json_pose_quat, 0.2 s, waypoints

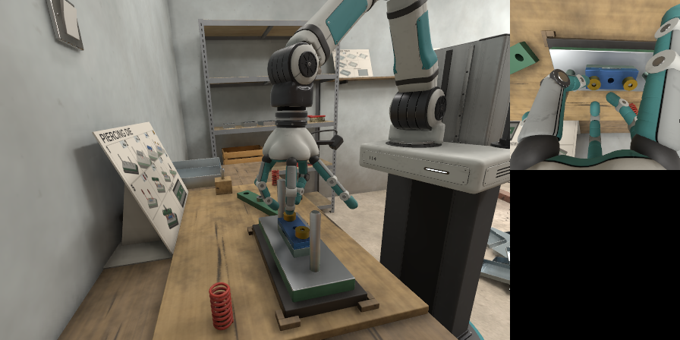R 565 85 926, 6 1 -100, 90 42 6, 39, tips 0 -27 146, 112 -37 130, 16 22 146, -16 22 146, -112 -36 130. Base. Camera 795 458 1112, -38 -89 -26, -91 41 -6
{"arm": {"position": [0.565, 0.085, 0.926], "rotation": [0.023, 0.538, 0.843, 0.021], "gripper": 0.039, "thumb": [0.000, -0.027, 0.146], "index": [0.112, -0.037, 0.130], "middle": [0.016, 0.022, 0.146], "ring": [-0.016, 0.022, 0.146], "little": [-0.112, -0.036, 0.130]}, "base": [0.000, 0.000, 0.000]}

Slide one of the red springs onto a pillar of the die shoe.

{"arm": {"position": [0.580, 0.094, 0.970], "rotation": [0.116, 0.531, 0.833, 0.107], "gripper": 0.042, "thumb": [0.000, -0.028, 0.146], "middle": [0.018, 0.024, 0.146], "ring": [-0.016, 0.023, 0.146], "little": [-0.113, -0.037, 0.130]}}
